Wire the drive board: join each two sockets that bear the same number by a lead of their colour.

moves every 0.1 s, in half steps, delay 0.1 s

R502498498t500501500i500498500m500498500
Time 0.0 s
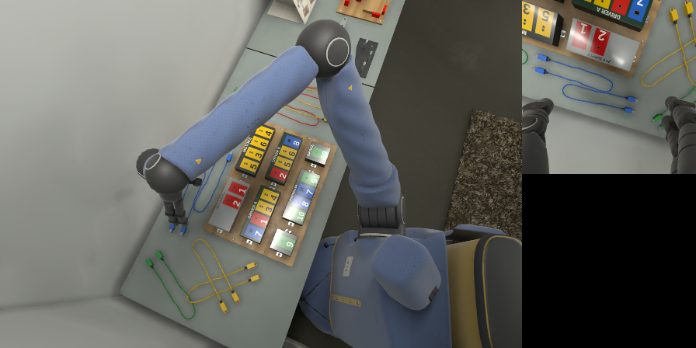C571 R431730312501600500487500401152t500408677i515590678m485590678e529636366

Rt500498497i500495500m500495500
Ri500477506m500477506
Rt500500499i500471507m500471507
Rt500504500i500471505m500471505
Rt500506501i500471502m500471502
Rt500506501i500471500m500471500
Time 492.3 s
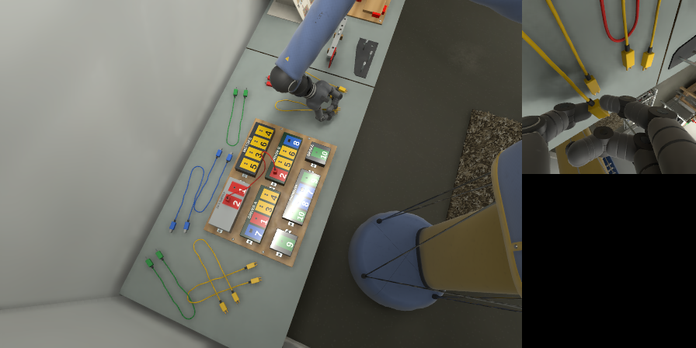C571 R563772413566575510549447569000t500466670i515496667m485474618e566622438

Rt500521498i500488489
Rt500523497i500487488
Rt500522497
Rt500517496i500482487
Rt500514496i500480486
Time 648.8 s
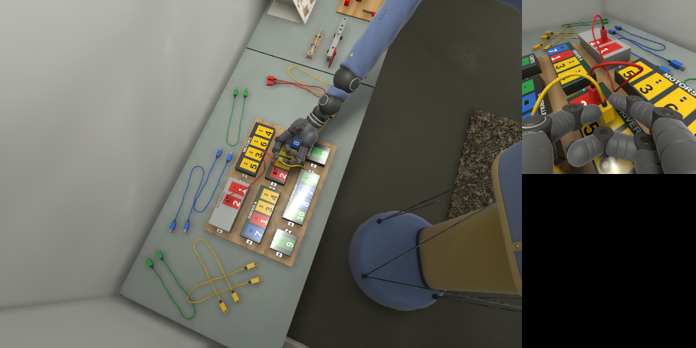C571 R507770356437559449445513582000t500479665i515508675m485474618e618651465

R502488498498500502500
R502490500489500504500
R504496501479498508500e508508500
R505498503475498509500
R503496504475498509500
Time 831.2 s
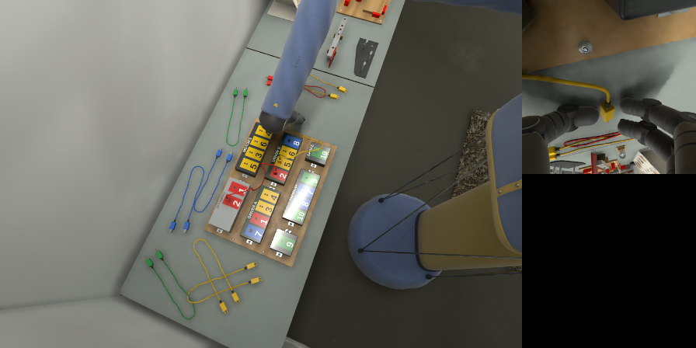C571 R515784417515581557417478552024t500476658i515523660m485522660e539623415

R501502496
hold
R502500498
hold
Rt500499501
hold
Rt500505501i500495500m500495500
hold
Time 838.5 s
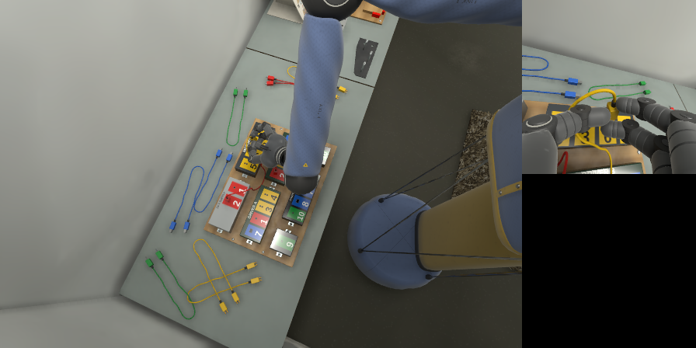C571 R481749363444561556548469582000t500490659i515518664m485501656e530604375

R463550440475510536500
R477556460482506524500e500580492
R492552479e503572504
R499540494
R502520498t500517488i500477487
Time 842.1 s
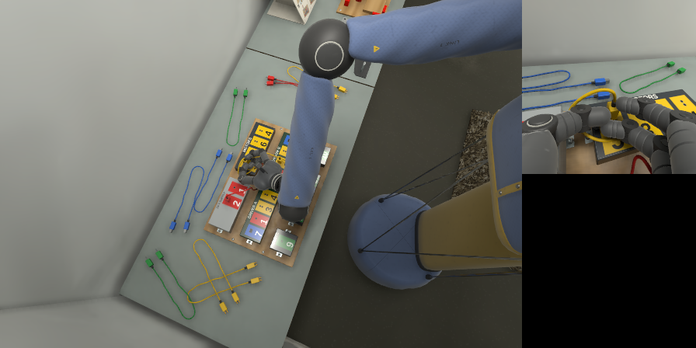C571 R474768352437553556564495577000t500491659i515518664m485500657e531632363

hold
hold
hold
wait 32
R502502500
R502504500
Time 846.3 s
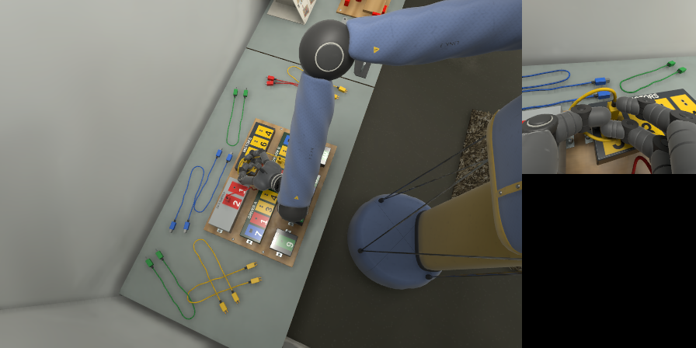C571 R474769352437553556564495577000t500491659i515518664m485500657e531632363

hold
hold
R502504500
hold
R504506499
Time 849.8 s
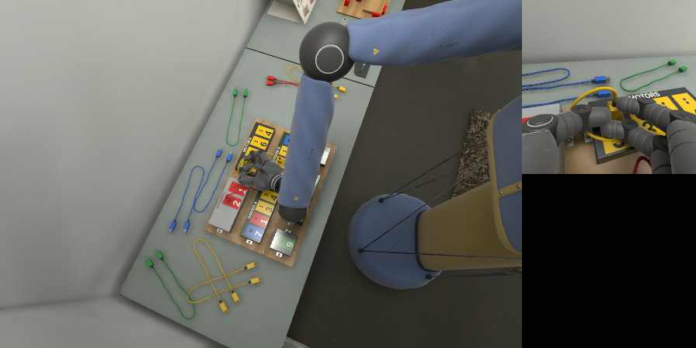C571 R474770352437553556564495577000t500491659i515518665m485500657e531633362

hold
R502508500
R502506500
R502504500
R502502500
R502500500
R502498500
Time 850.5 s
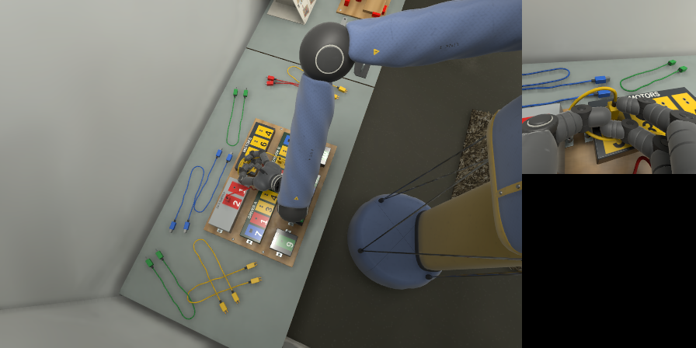C571 R474770352437553556564494577000t500491659i515518665m485500657e531633362

R502496500
R502494500
hold
hold
R502496500
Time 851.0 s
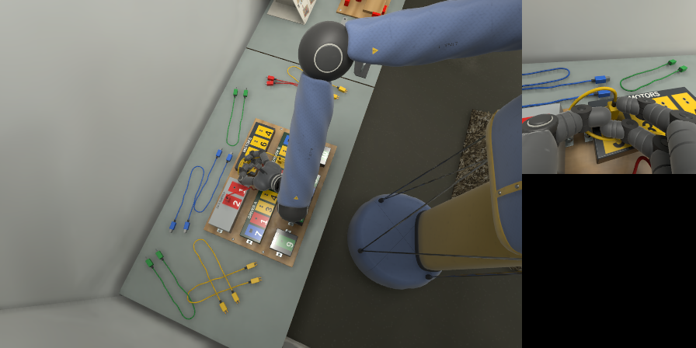C571 R474770352437554556564495577000t500491659i515518665m485500657e531633363

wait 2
Rt500515488i500477486m500495495
Rt500504495i500487491m500505500
Rt500491499i500499494m500517502
Rt500486502i500504496m500518503
Rt500485502i500506496m500521503
Rt500489501i500506499m500516502
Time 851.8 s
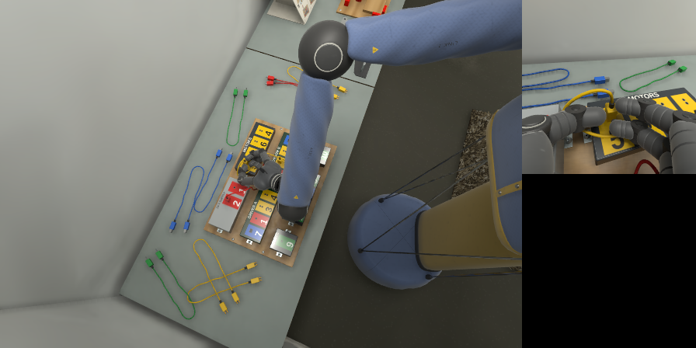C571 R474770352437553556564495577012t500482659i515518660m485514659e531633363

Rt500493499i500502500m500512501
Rm500508501
Rm500504501
Rt500502500m500503500
Rt500508498i500497498m500495498
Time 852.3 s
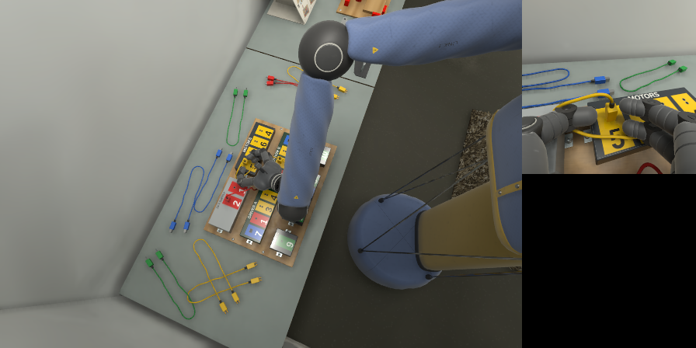C571 R474770352437553556564495577029t500474658i515522660m485529661e531633363

Rt500514495i500492496m500489496
Rt500518492i500487494m500484494
Rt500515493i500488495m500486495
Rt500508498i500494498m500492498
Rt500504500i500494499m500498501
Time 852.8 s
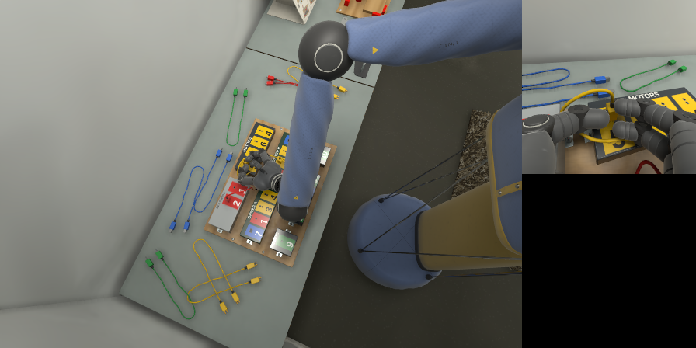C571 R474770352437553556564495577003t500489653i515515657m485514655e531633363

Rt500502501i500495499m500502502
R510494498t500499502i500496500m500504503
R523486493t500497503i500499501m500505503
R529466490t500496503m500505503e497476495
R524440489t500497503i500502502m500503502e494446483
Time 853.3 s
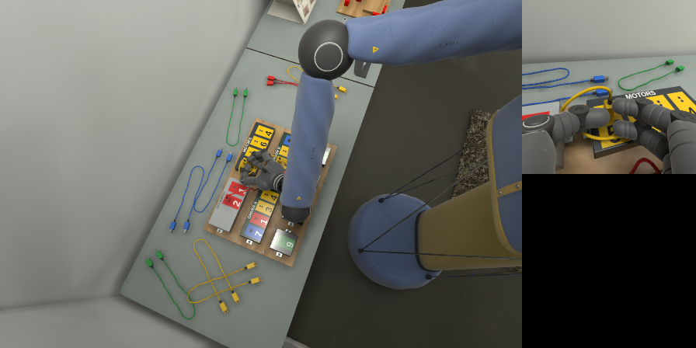C571 R476768351437554556564495577004t500488656i515513658m485517658e531632363

R514416491t500491502i500506502m500502502e493416477
R509406492t500490501i500508501m500504501e496406478
R505410495
R504422497m500502500e501428496
R502448500e502448491
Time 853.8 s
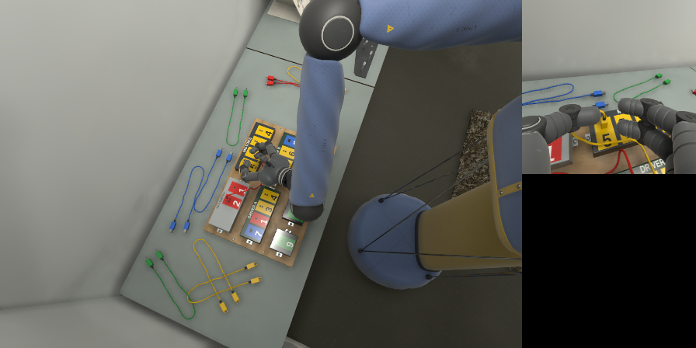C571 R479747350436553556564495577021t500477659i515521660m485522660e530612359

Re501478496
R501492496
hold
hold
hold
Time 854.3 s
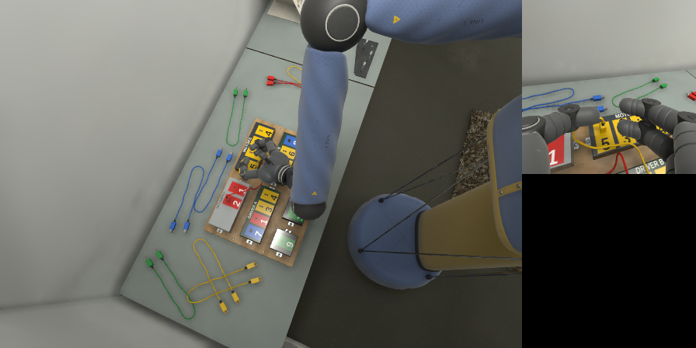C571 R479743350437553556564495577023t500477658i515522660m485522660e530605358

B501500501
B507499505
B517498512
B527497519
B534496523
B535496524
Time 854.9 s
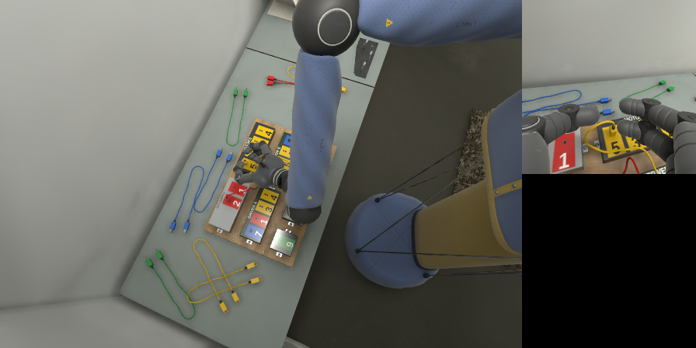C571 R472742345435553554561495579023t500477658i515522660m485522660e522606355

B531497521
B522498515
B511499507
hold
hold
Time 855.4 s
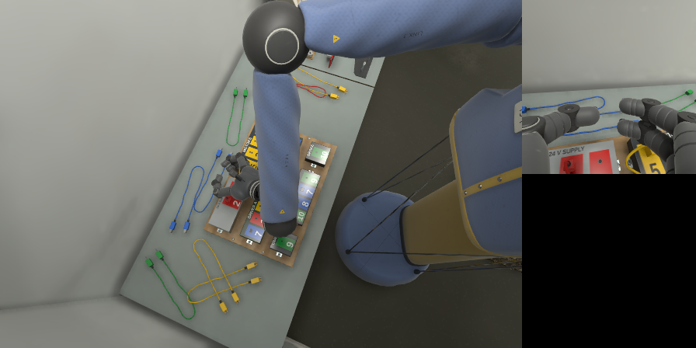C571 R456744335432553550557495582023t500477659i515522660m485522660e507605347

hold
hold
hold
R498500498
hold
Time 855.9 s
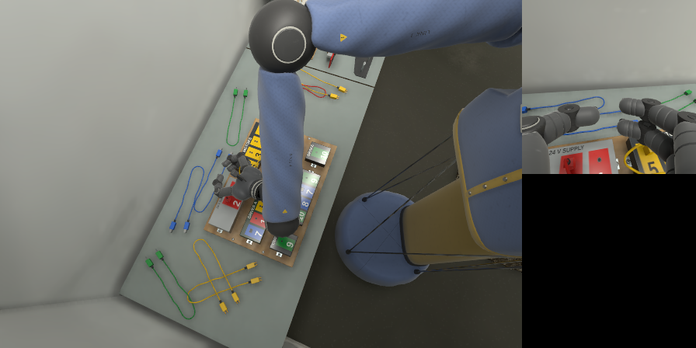C571 R457743335432553550557495582023t500477659i515522660m485522660e507605348

hold
hold
hold
hold
R498500502498504500500
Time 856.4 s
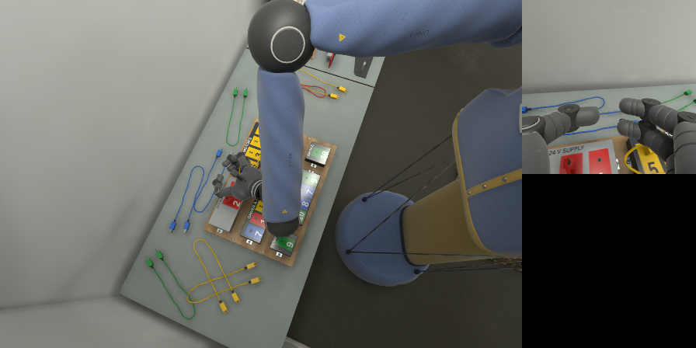C571 R457743335432553550557495582023t500477659i515522660m485522660e507605348

R493502507496508499500
R487506515493514497500e498500521
R480510522489520496500e498496521
R473512528485526495500e497496527
R467514529478532494500e497496544
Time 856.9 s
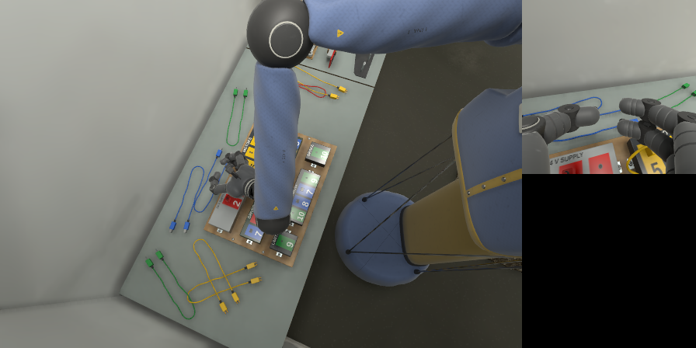C571 R454745339438557554564498577023t500477659i515522660m485522660e506605351

R459516531474536493500e496500552
R451514532470538492500e497496554
R446514525465538491500e499492553
R438510519459538490500e498496560
R436510509455538491500e500500561
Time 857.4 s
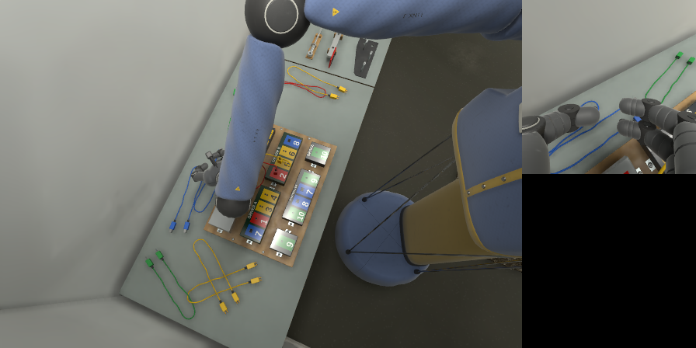C571 R443750347460573555585508552023t500477659i515522660m485522660e505603362

R437508492449538492500e502500561
R441510471443536491500e502508559
R446506448439534492500e503510556
R455506428437532490500e503522553
R461498410434528489500e503524544
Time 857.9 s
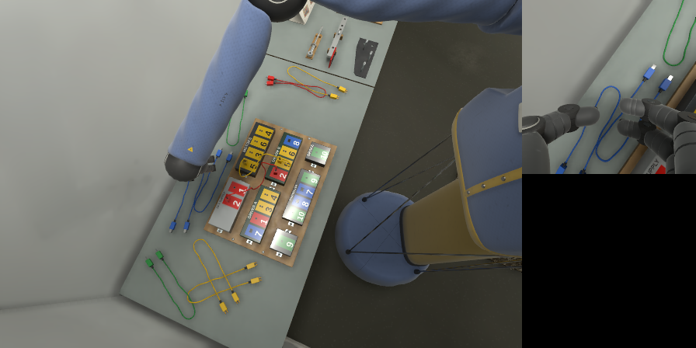C571 R427754341483595526598514514023t500477659i515522660m485522660e506602376

R467488400434526489500e503524542
R478480400438522486500e502532540
R481466406442520485500e501532536
R487462417446516485500e502534532
R490454429452510485500e502534528
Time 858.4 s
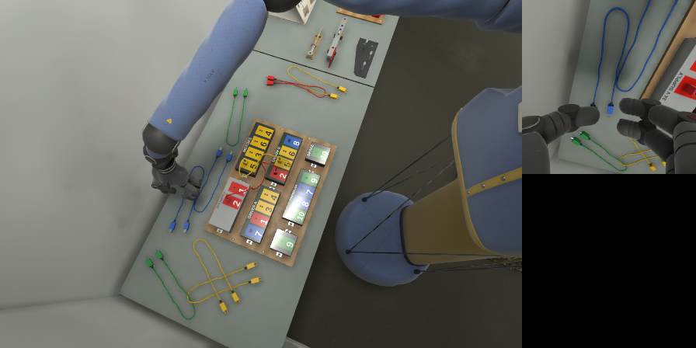C571 R419751317496597477599500486023t500477659i515522660m485522660e506607385

R493454444458506486500e502534522
R497458456465506487500e502532518
R497458466471504490500e501528514
R503470473478502492500e502526508
R503478483484500493500e500528502
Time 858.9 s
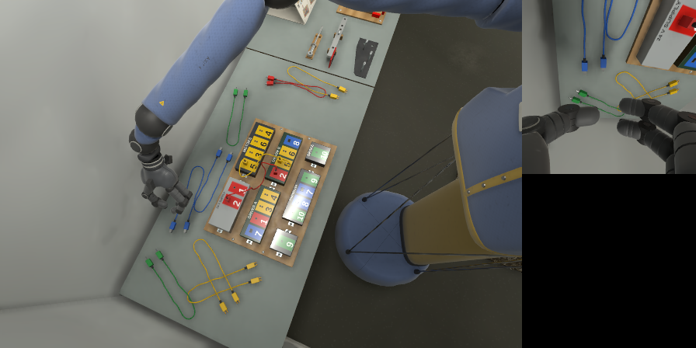C571 R417740302506584446597482482023t500477659i515522660m485522660e507611391

R502484491e499518496
hold
R503494495
hold
hold
R502524498e498548488
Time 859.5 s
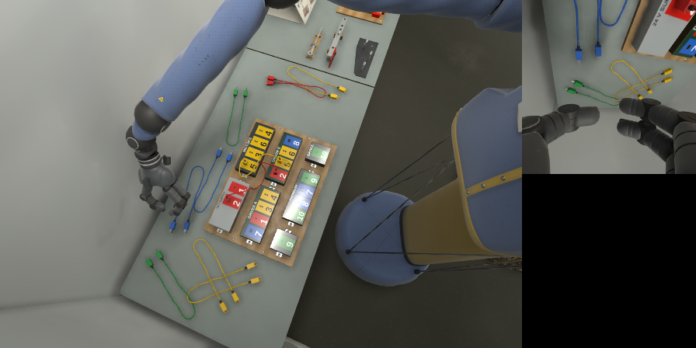C571 R417737300508580441596478484023t500477659i515522660m485522660e507612393

R502550500
R504562499
R502550498
R504538497
R504528497
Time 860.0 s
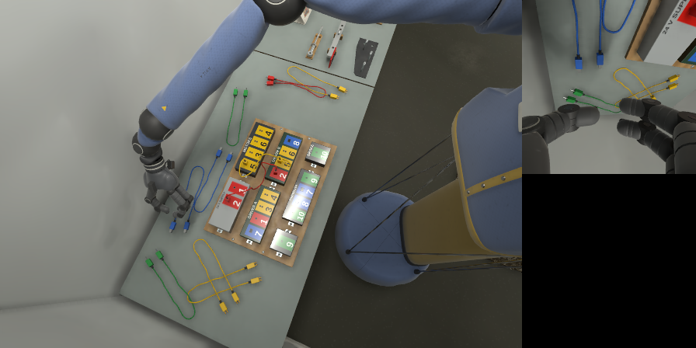C571 R417748300509580441596477484023t500477659i515522660m485522660e507622390

R504514497
hold
hold
hold
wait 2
Re500516492
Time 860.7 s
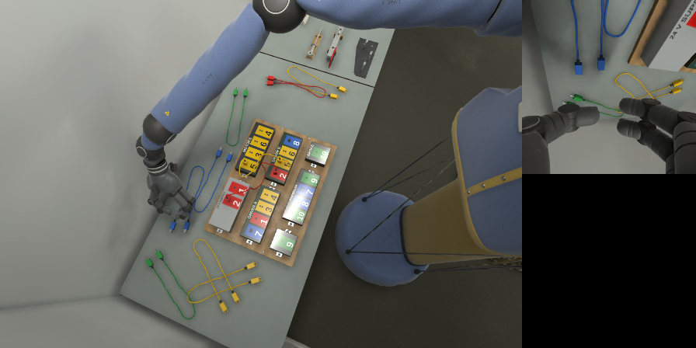C571 R417752300508580441596478484023t500477659i515522660m485522660e507625389

hold
Re501516494
hold
Re501516494
hold
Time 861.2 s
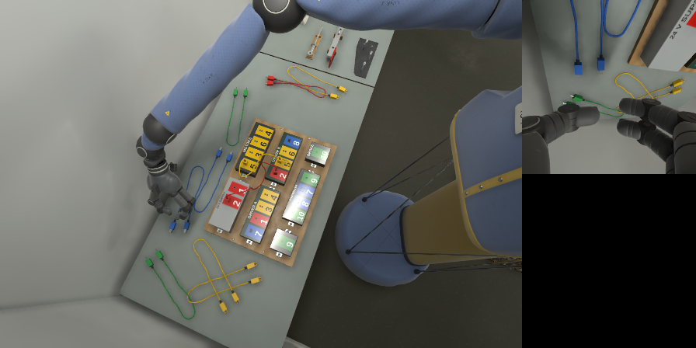C571 R417752300508580441596478484023t500477659i515522660m485522660e507626390

Re500518498
R502494498498500500500
Re500520500
Re500516498
Re500522498
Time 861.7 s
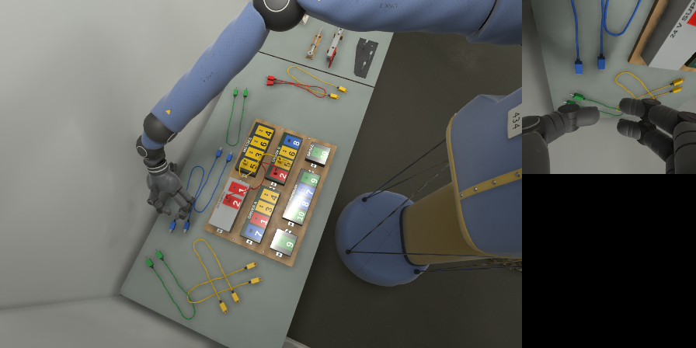C571 R417752300508580440596478484023t500477659i515522660m485522660e507627392

Re500520498
Re499522496
Re500520498
Re498524498
Re500526500
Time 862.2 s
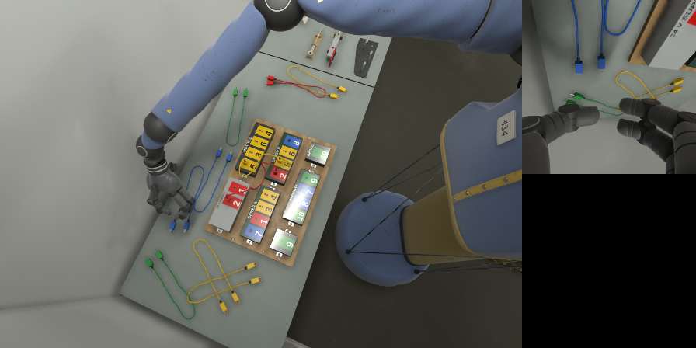C571 R417752300508580440596478484023t500477659i515522660m485522660e507629394

Re500520498
R502496500e500522498
Re500524500
Re500526500
Re500526500
